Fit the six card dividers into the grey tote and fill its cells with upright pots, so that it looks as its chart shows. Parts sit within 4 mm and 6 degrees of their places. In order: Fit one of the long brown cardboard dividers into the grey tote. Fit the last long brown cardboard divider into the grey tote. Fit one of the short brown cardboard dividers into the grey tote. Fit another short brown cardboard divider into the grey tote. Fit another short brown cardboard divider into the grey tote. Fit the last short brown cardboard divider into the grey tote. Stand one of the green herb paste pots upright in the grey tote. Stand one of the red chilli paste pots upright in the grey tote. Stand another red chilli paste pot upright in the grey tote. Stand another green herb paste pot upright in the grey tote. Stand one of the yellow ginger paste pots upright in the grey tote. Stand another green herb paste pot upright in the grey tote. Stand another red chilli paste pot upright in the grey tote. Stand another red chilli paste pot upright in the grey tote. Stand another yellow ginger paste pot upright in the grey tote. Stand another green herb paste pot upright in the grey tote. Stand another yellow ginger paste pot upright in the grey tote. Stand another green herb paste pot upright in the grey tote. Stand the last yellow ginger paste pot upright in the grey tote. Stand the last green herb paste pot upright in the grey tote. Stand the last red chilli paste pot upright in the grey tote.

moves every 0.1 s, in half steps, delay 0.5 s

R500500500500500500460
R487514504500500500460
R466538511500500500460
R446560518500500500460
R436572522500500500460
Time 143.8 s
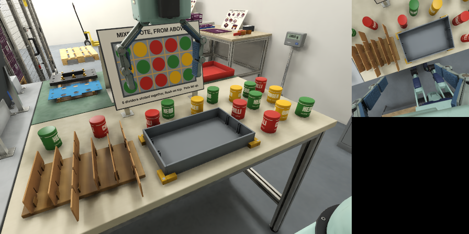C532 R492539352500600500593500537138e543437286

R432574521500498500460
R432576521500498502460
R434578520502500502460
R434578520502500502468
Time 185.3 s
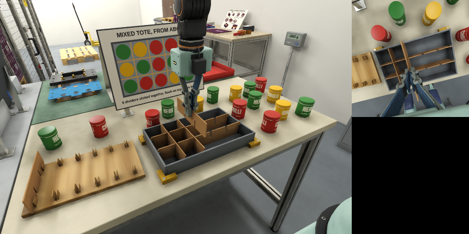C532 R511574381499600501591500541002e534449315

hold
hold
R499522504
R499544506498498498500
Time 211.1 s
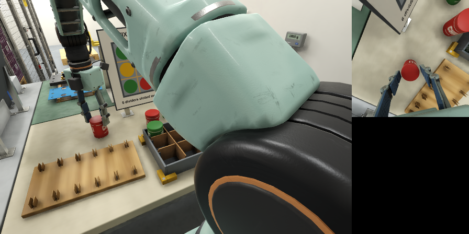C532 R426590398500600500594500466059e465480329

R500436500
R500410498
R505404495
R534420485
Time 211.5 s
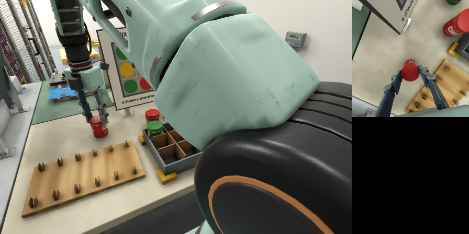C532 R426590398500600500594500466052e465480329

R567448471e535436458
R588472461500500500500
R595486456
R599494457
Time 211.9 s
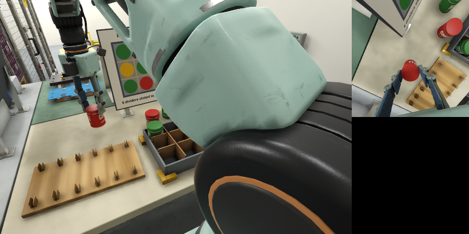C532 R426575398500600501594500466052e467475327

R599498457
R599500455
R597500457
R597502457
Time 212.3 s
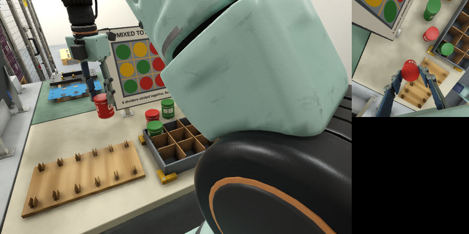C532 R441565391499600501594501466052e475461319

R596504459
R597504457
R599504457
R596506459
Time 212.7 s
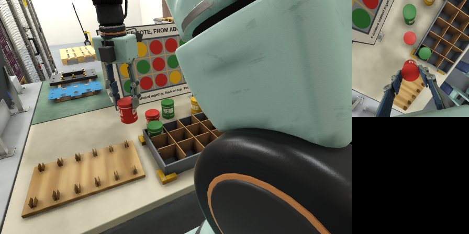C532 R462565381499600501594501466052e486450310

R594506458
R586506461
R574504466
R543502480
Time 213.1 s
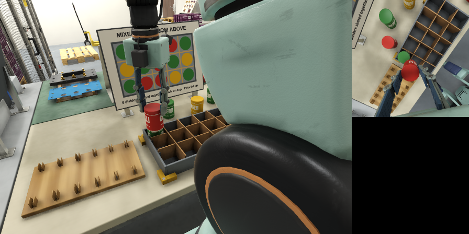C532 R483566372499600501594501466052e497443303

hold
R500500502
hold
R500504500
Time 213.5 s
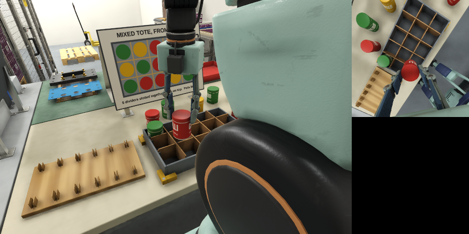C532 R503567363499600501594501466052e506440296

R500524500
R500548502502500498500
R502556502
R502552498
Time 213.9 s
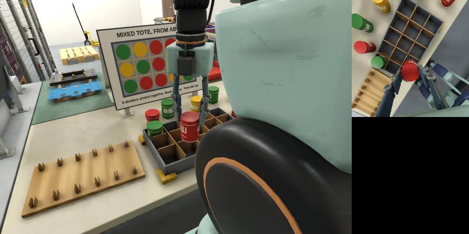C532 R507568361500600500594500466052e508439295

R500542500
R500532500
R500524500
R500522500
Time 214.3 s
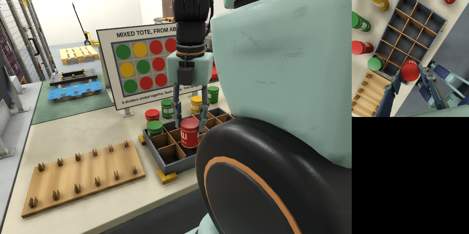C532 R507575362501600501594499466052e506440299

R500522500
R500522500500500500515
R500514500
hold
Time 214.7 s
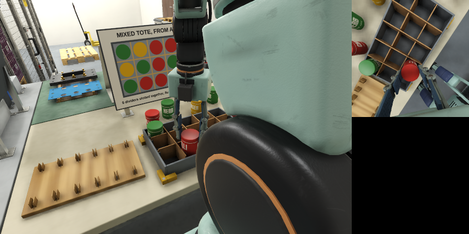C532 R507583362501600501594499466052e503443306

hold
hold
hold
R500472500
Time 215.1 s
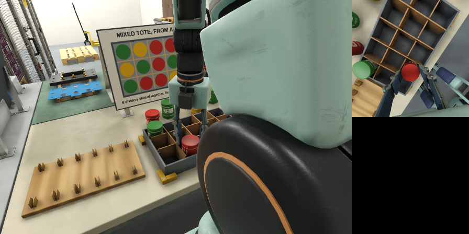C532 R507588362501600501594499466060e502446310

R497448505
R477444530
R455460560498500500500
R441478580
R437494587
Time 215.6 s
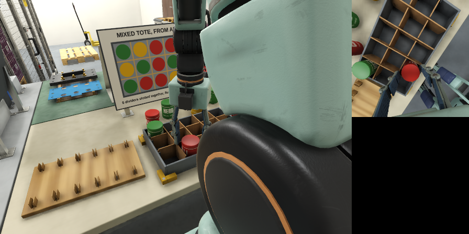C532 R507588362501600501594500466068e502446311

R438504585
R435508587500502502500
R435510589
R437510587
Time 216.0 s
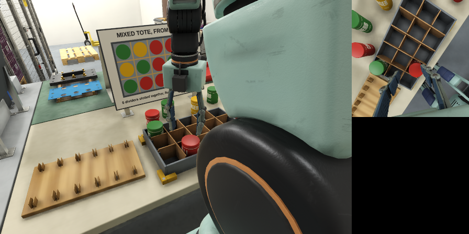C532 R502578368501600501594500466068e502444307

R441510580
R452510566
R473506539
R491502514
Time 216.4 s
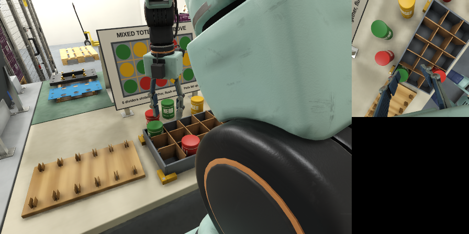C532 R488578387501600500594499465068e493452319

hold
hold
R500524498
R500548498502498500500
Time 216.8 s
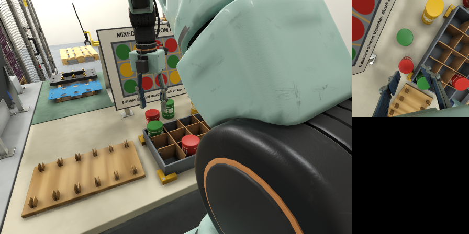C532 R476580404501600499594499465068e487464330

R500548498
R500530500
R500512500
R500504500
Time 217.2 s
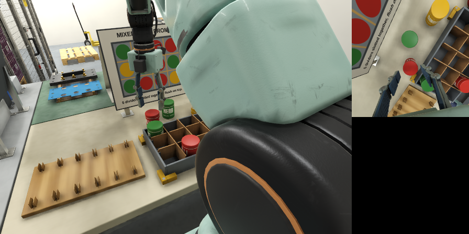C532 R475580406501600500594499465068e486465331

hold
R500500500500500500477
hold
hold
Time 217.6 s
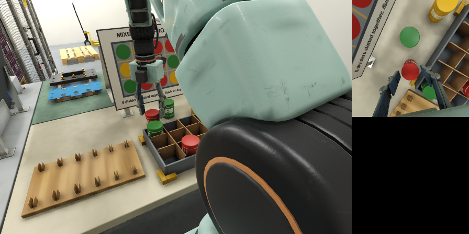C532 R475589406501600501594500466068e485468333

hold
hold
hold
R500494500
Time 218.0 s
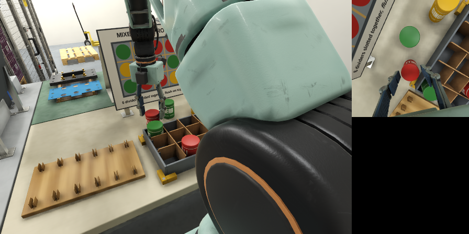C532 R475589406501600501594500466067e485468334

R500468500
R500436500
R500408500
R505402497
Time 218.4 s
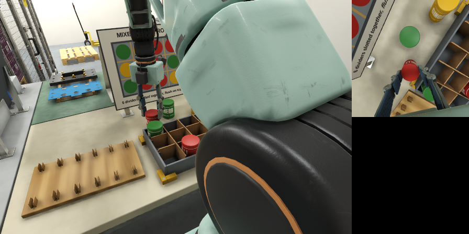C532 R475589406501600501594500466053e485468334

R526418491
R554444485
R575472481
R584490479
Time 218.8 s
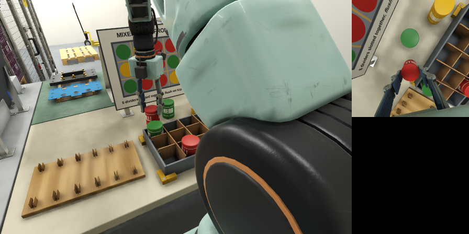C532 R475583406500600501594500466052e486465331

R584504477
R587510475
R578512479
R565510483
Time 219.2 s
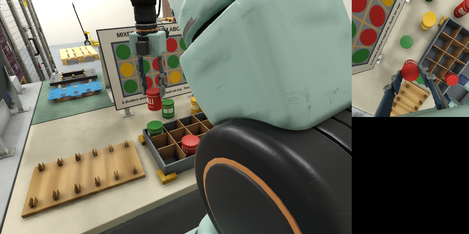C532 R480566404501600501594500466052e491457324

R535506489
hold
hold
R500498502
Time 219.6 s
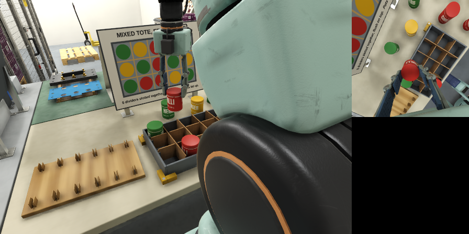C532 R499566399500600501594500466052e499452321

R502502502
R502526502e490510510
R500550502
R500558500
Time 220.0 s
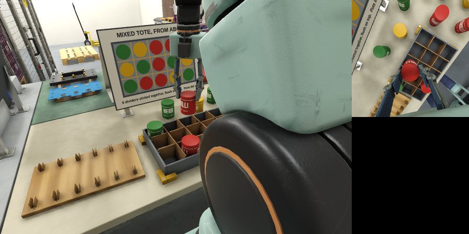C532 R508567396500600501594500466052e502451320

R502552500
R500542500
R500530500
R500524500
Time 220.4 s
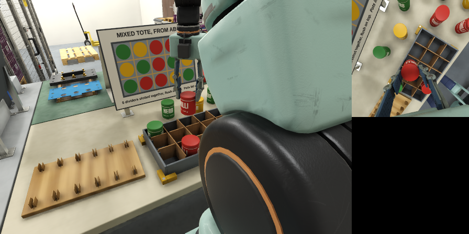C532 R508569396500600501594500466052e501452322

R500524500
R500522500
R500520500502502500515
R500514500
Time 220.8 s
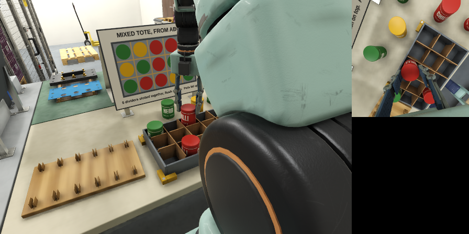C532 R508581397501600501594500466052e500457327

R500504498500500500500
R500500500
hold
R500500500
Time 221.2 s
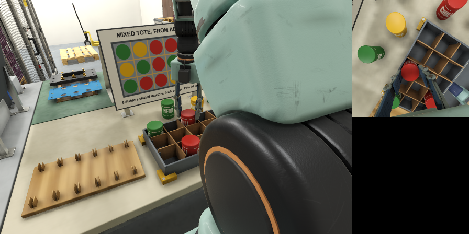C532 R508586397501600501594500466052e500459330

hold
hold
R500474500
R497448504
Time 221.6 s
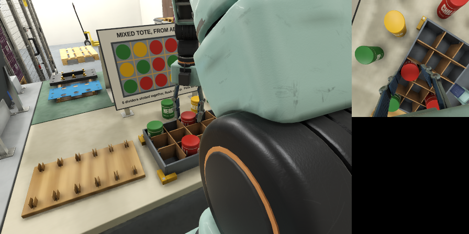C532 R508588397501600501594500465068e500459330

R483444523
R468458548
R456480564
R450496575
R449508577
R450512575500500500500
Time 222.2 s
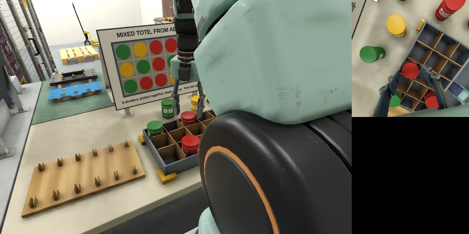C532 R508583397500600501594500465068e500457328

R456514566
R464512556
R479508532
hold
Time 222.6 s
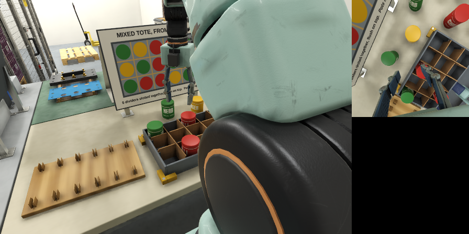C532 R499577410501600501594500465068e496463333

hold
hold
R500524502500498500500
R502548502
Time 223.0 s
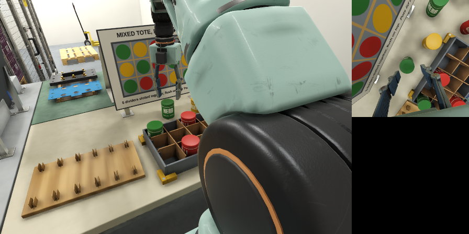C532 R489580424501600500594499465068e492476343

R502550502
R500532500
R500514500
hold
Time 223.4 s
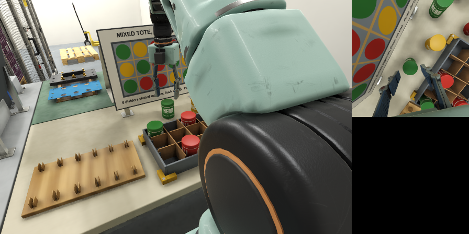C532 R489580426501600501594499465068e492477343

hold
R500500498500500500477
hold
hold
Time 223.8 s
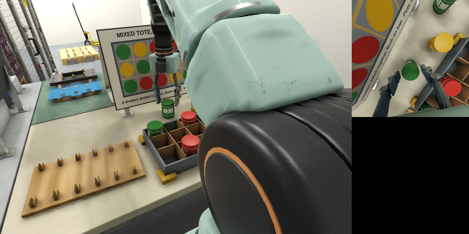C532 R489589426501600501594499466068e492481346

hold
R500500500
hold
R500494500
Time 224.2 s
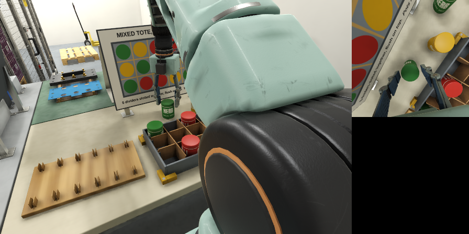C532 R489589426501600501594499466066e492481346

R500468500
R500436500
R498408500
R499402494
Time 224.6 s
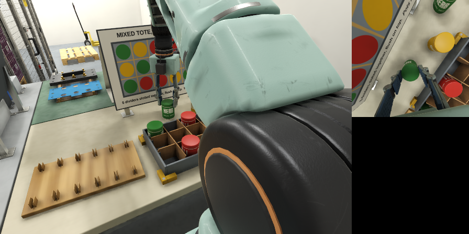C532 R489589426501600501594499466053e492481346

R501420465
R504448433
R504470411
R506486401
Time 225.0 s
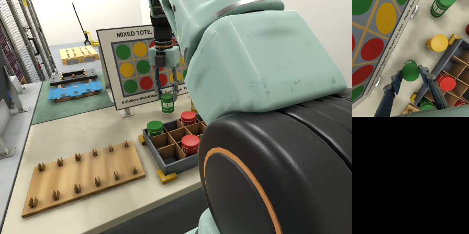C532 R489580426501600501594499466053e492478344

R506496399
R506500401
R506502399
R506502399
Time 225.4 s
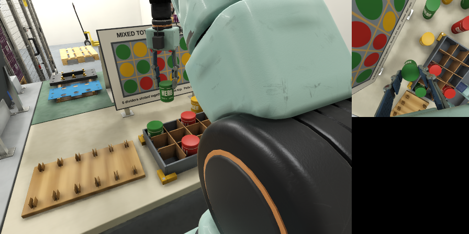C532 R489565416501600501594500466053e493466335

R506504399
R506506401
R506508399
R508506402
